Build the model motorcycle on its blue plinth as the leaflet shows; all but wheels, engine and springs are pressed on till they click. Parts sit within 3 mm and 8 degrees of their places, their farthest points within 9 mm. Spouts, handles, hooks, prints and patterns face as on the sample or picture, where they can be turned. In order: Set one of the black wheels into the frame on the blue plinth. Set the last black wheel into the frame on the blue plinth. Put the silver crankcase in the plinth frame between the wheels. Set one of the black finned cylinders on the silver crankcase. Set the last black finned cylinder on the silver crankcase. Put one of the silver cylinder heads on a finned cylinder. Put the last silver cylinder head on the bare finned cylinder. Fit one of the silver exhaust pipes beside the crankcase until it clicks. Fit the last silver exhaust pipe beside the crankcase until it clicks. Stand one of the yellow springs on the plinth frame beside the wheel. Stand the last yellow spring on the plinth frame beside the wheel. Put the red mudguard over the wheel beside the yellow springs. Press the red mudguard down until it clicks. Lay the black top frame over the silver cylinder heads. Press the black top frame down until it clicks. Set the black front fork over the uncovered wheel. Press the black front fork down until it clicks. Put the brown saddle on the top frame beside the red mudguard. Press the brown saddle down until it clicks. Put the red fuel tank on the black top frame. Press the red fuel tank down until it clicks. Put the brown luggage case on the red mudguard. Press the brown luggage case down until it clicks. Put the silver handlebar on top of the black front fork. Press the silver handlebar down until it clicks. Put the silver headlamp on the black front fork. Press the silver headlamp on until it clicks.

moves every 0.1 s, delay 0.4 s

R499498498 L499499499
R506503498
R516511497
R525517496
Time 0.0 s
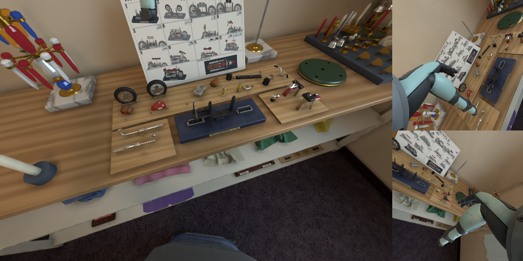C556 R579513269500600500510500600081t513490603i518589604m503590605e626513212 L491508300500600500490500400081t513510603i518411604m503410605e417486272 E506534

R530519496
R531521496e510539498
R531521495e507535490
R531520494e505533487 L498498498
R531520495e504532485
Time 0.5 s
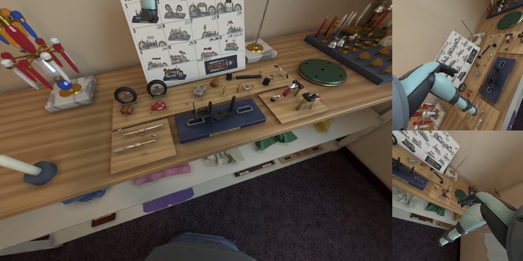C556 R588519268500600500510500600081t513490603i518589604m503590605e630522214 L491508300500600500490500400081t513510603i518411604m503410605e417486273 E506534

R531521495e501529485
R531521496e500528483
R528518496e499525486
R524515496e498520489
R515509497e498511494
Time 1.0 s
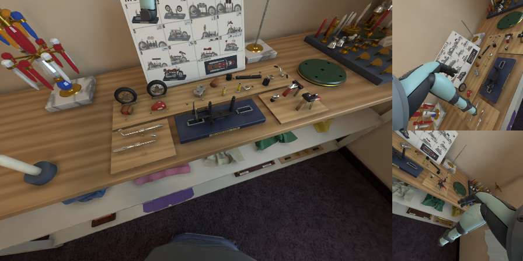C556 R606531266500600500510500600081t513490603i518589604m503590605e634543209 L491508300500600500490500400081t513510603i518411604m503410605e417486272 E506534

R505502498e499503499
R499499499e500500502
Re500500502
hold
hold
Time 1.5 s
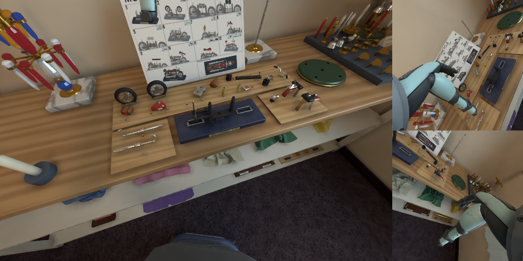C556 R618541265500600500510500600081t513490603i518589604m503590605e633555202 L491508300500600500490500400081t513510603i518411604m503410605e417486273 E506534

B501498502
B504491506
B508482511
B511473516
B515466521
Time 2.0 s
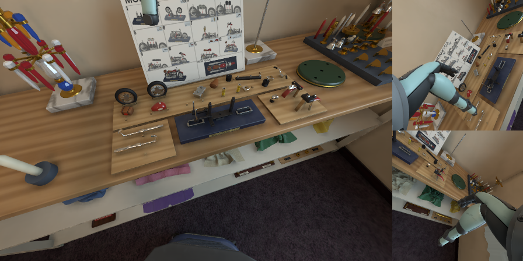C556 R618541266500600500510500600081t513490603i518589604m503590605e633555202 L491508300500600500490500400081t513510603i518411604m503410605e417486273 E506534

B519459526
B522452530
B524447534
B525444536
B527441538
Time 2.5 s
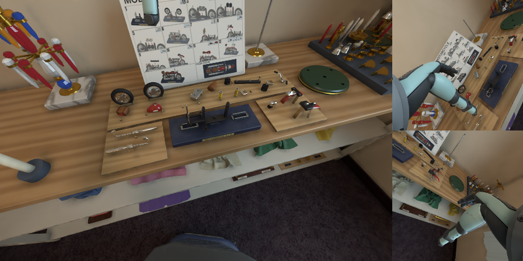C556 R619541266500600500510500600081t513490603i518589604m503590605e631555200 L491508300500600500490500400081t513510603i518411604m503410605e416487274 E506534

B528439538
B528439538
B527440538
B526442537
B525446535
